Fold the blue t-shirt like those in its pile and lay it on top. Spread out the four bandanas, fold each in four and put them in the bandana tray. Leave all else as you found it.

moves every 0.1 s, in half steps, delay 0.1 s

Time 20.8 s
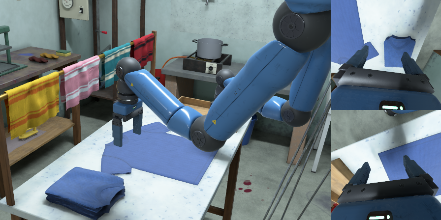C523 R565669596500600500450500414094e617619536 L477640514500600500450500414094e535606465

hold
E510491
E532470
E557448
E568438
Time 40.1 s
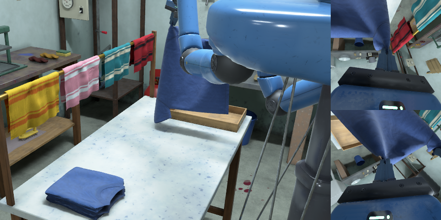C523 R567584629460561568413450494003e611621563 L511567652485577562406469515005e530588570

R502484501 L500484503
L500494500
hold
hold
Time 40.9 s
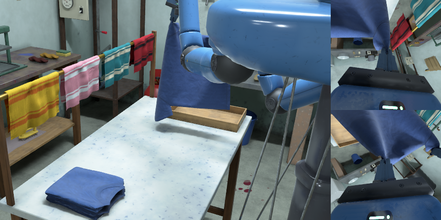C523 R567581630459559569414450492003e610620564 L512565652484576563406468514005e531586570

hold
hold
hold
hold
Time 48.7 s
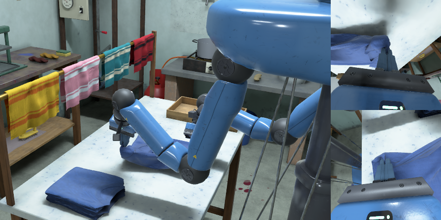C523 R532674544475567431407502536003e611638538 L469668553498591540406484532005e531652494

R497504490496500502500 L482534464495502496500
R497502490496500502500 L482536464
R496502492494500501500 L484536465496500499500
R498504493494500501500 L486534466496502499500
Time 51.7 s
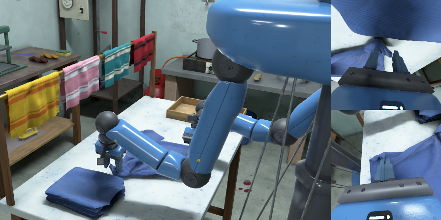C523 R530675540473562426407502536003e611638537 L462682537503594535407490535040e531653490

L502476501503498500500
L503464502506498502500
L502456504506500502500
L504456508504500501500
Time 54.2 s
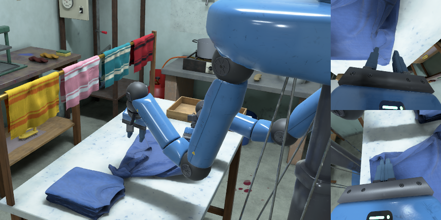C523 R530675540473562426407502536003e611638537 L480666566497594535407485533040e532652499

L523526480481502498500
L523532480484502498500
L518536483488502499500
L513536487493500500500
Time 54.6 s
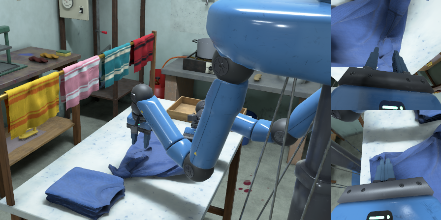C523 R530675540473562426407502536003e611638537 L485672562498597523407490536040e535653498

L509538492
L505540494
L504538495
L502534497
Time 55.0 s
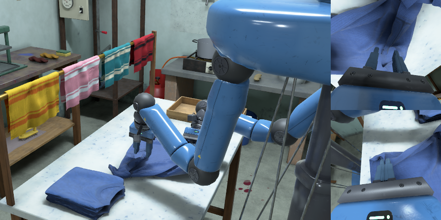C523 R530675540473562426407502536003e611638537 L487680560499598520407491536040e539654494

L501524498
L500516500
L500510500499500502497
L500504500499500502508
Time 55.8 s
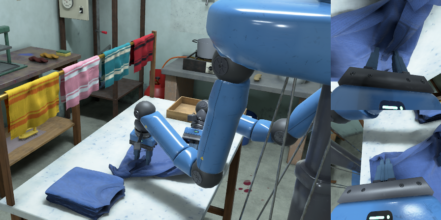C523 R530675540473562426407502536003e611638537 L487687559498598519407491536037e541654492

hold
hold
hold
L500500500500500500490
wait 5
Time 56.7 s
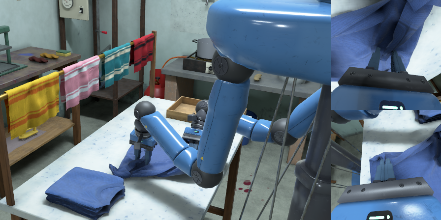C523 R530675540473562426407502536003e611638537 L487687559498598519407491536028e541654492

L500498500500500500491
hold
hold
hold
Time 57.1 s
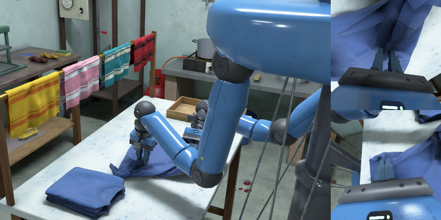C523 R530675540473562426407502536003e611638537 L487687559498598519407491536019e540654493

L500500500500500500491
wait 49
L500500500500500500495
L500500500500500500495
L500500500500500500495
hold
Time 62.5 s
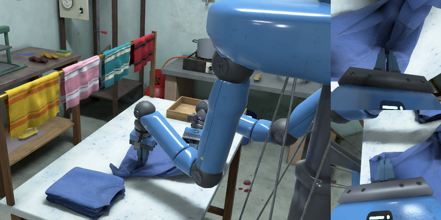C523 R530675540473562426407502536003e611638537 L487687559498598519407491536010e540654493

hold
hold
hold
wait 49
L498492499503500500500
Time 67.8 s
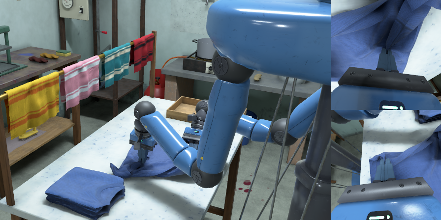C523 R530675540473562426407502536003e611638537 L487687559498598519407491536003e540654493

L494482501506500502500
L490474503506498505500
L485468503508498506500
L479464504511498506500
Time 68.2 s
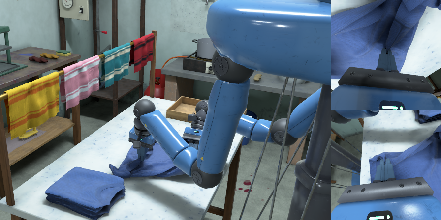C523 R530675540473562426407502536003e611638537 L486683560496597523407488535003e540654492

L474462505511498506500
L470468507506498505500
L468474508
L464478508499500502500
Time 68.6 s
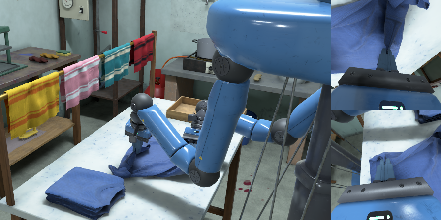C523 R530675540473562426407502536003e611638537 L480676561492595529407482533003e538654494

L461480508496500502500
L458484508494500501500
L453486509494500501500
L453488509493500500500
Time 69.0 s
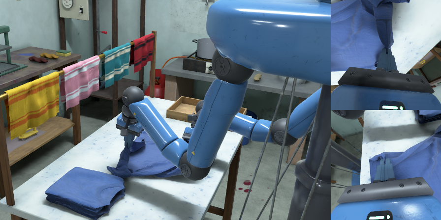C523 R530675540473562426407502536003e611638537 L470671563491596526407482533003e528651502

L455492509493502500500
L455498509491502498500
L455504509489502494500
L457512510488500493500
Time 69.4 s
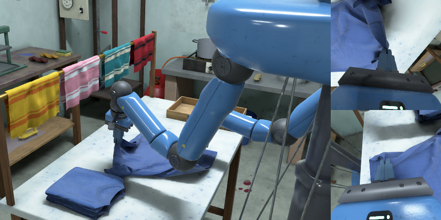C523 R530675540473562426407502536003e611638537 L461670565492597521408485535003e521647506

L457520510485502491500
L460526509483502489500
L464526508484502488500
L468528506483502487500
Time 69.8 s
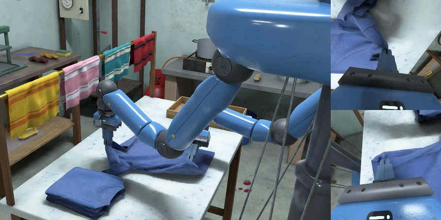C523 R530675540473562426407502536003e611638537 L452675567500600510407497538003e511641514

L471528505484500485500
L476528504487500485500
L482526501488500486500
L487520500490500490500
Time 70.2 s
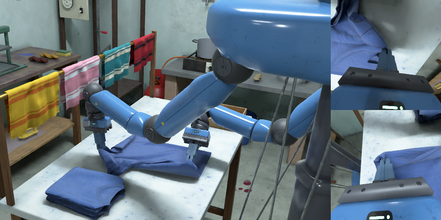C523 R530675540473562426407502536003e611638537 L445681568513599497408513538003e501631521

L492514501493500492500
hold
L498500499
hold
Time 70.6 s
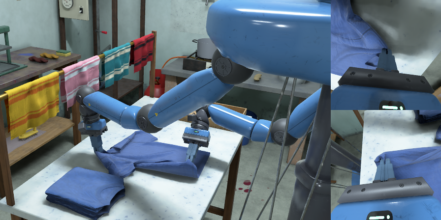C523 R530675540473562426407502536003e611638537 L443685568519598492409521537003e495625525

hold
hold
hold
hold
hold
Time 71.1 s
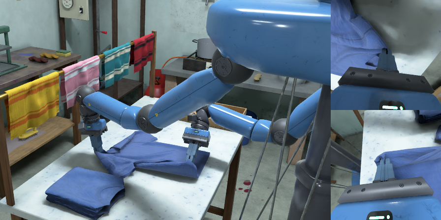C523 R530675540473562426407502536003e611638537 L443685568519598492409521537003e496625524

L500500500
hold
L498500499
L493504490
L489506481
L486506479
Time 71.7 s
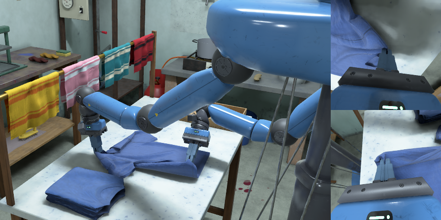C523 R530675540473562426407502536003e611638537 L443685567519598492409521537003e495625524

L485506481
L491504488
hold
hold
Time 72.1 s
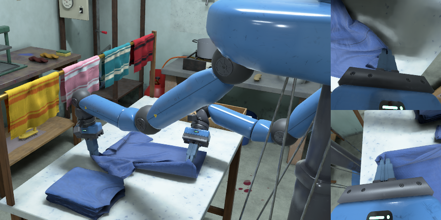C523 R530675540473562426407502536003e611638537 L440686564519598492409521537003e494625522

hold
hold
L500500500500500500512
hold
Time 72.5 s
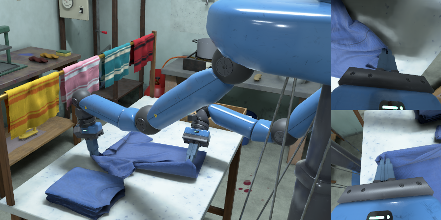C523 R530675540473562426407502536003e611638537 L440686564519598492409521537003e494625522

hold
hold
L500498500500500500515
L500496500
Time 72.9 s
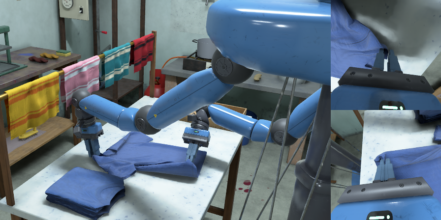C523 R530675540473562426407502536003e611638537 L440686564519598492409521537022e494625522

hold
L500494500
hold
hold
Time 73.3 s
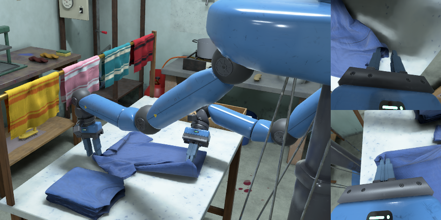C523 R530675540473562426407502536003e611638537 L440685564519598492409521537030e494625522

L501498498
L501494498503500502500
L500488500507500508500
L502482501511500511500
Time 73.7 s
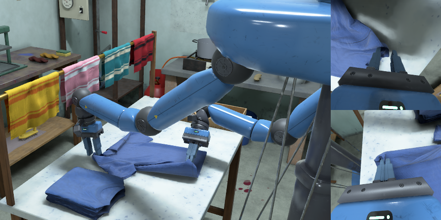C523 R530675540473562426407502536003e611638537 L440685564518598494409519537030e495626522

L502478501513500513500
L503474502513500515500
L504474505515500514500
L505478509513500510500
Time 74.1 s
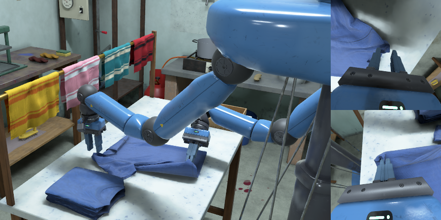C523 R530675540473562426407502536003e611638537 L440679564507600504408505538030e500633517

L506480512510498507500
L514482518506498505500
L522484524506500505503
L530484530506500502500
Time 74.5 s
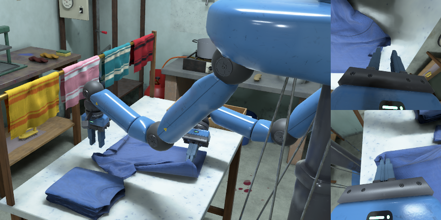C523 R530675540473562426407502536003e611638537 L443675568501599511407497538030e504636516

L536486535504500501506
L544488541503500502500
L549490545503500502503
L549492545
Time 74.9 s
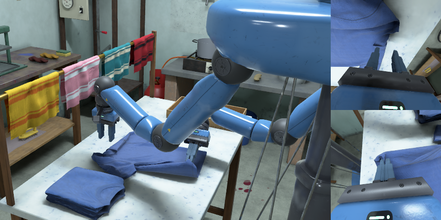C523 R530675540473562426407502536003e611638537 L451672576499599514407494537039e509638518

L544494541503500500500
L534496531
L524498521
L513498510
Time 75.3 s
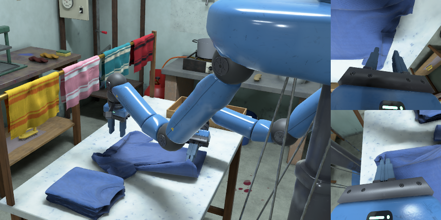C523 R530675540473562426407502536003e611638537 L460671584499599516407493537039e513639521

L505498504
hold
hold
L502504497497500500496
L508508493493500502487
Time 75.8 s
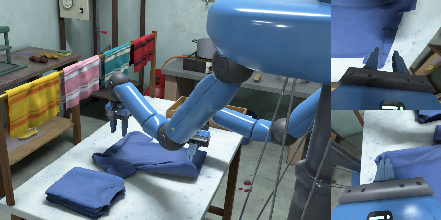C523 R530675540473562426407502536003e611638537 L461671585499599516407493537039e514639521

L516512489490500503500
L518516486490500503478
L521522486489500501500
L521526486488500503496
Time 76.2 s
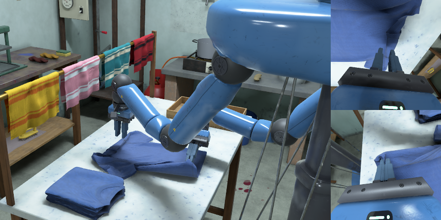C523 R530675540473562426407502536003e611638537 L464674583497600509408494538017e516640521

L516528489490500503500
L513530493494500501500
L510532493497500500500
L506532495
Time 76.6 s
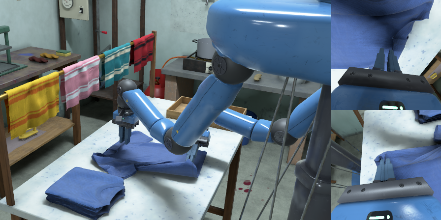C523 R530675540473562426407502536003e611638537 L468680581496600502408495538013e519642520

L502530497
L502528497
L501522498
L501514498
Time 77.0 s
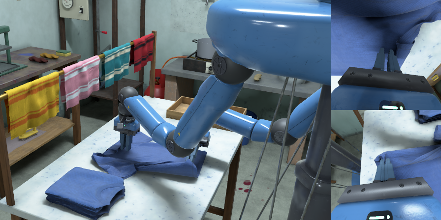C523 R530675540473562426407502536003e611638537 L469687580496600502408496538013e521643518

L500506500
L500502500500500500511
hold
hold
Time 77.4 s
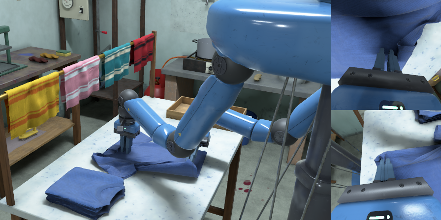C523 R530675540473562426407502536003e611638537 L469689580496600502408496538013e521643518

hold
L500500500500500500512
L496500502
L492500504500500500512
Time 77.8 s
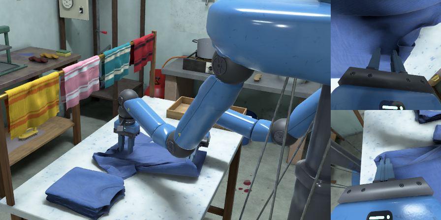C523 R530675540473562426407502536003e611638537 L469689580496600502408496538036e521643518

L489500504
L488500503500500500511
L486500505
L488500506500500500512
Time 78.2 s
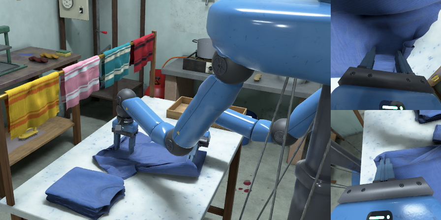C523 R530675540473562426407502536003e611638537 L466689581496600502408496538059e519642519

L488500506
L489500504500500500511
L488500506
L488500506500500503512
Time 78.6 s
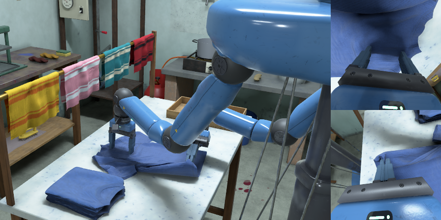C523 R530675540473562426407502536003e611638537 L463689582497600501408496538082e517640521

L488500503
L489500504
L486500505
L486500505
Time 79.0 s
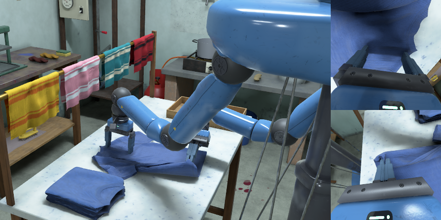C523 R530675540473562426407502536003e611638537 L461689583496600501408496538094e515639522

hold
hold
hold
hold
L500498500
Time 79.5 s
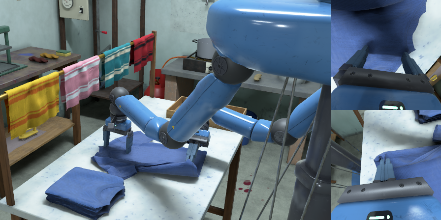C523 R530675540473562426407502536003e611638537 L460689584496600502408495538094e514638523

L500488500503500500500
L500474497
L502460491504500501500
L502454484508500503500
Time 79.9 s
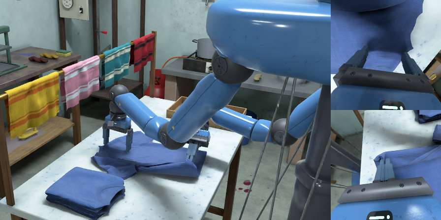C523 R530675540473562426407502536003e611638537 L459685583496600503408495538094e514639523

L498454473509500505500
L495456461509500505500
L492462445508500506500
L488466433508500506500
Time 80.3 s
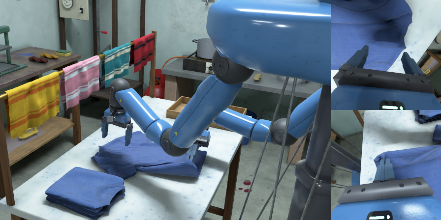C523 R530675540473562426407502536003e611638537 L459674574491599511408488537094e517643515

L485472425507498508500
L484476419507498508500
L485480421505500506500
L487484425505500506492
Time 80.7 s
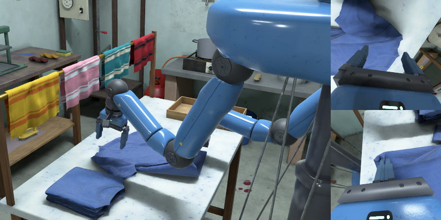C523 R530675540473562426407502536003e611638537 L456668559486598516408481536094e520647507

L489488426505498506500
L491490427506498505474
L492492428505500504500
L492492428504500505463
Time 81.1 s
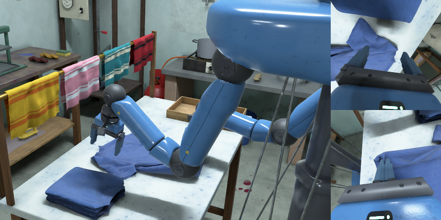C523 R530675540473562426407502536003e611638537 L453666542482596521409475534083e524650498

L493494434504498505500
L494498442502498504484
L496498456500500503500
L498500470502500501500
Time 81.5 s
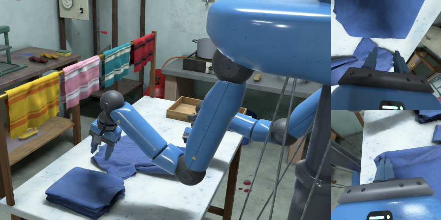C523 R530675540473562426407502536003e611638537 L452665529478595523410471533045e527652492

L499500484
hold
hold
hold
L503498502501494498500
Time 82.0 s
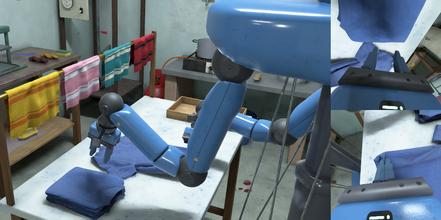C523 R530675540473562426407502536003e611638537 L452665526478595524410471532045e528652490

L509498505502488497500
L516500505505482494500
L522502507506478492497
L525502510506474489500
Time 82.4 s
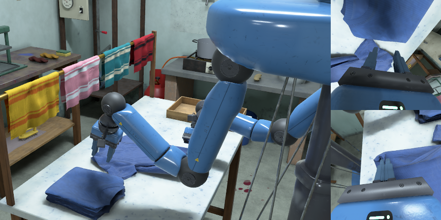C523 R530675540473562426407502536003e611638537 L454665527479595524406473522045e529652490

L525502510507470488500
L525504510509468489500
L524506508507470490500
L524506508506472492500
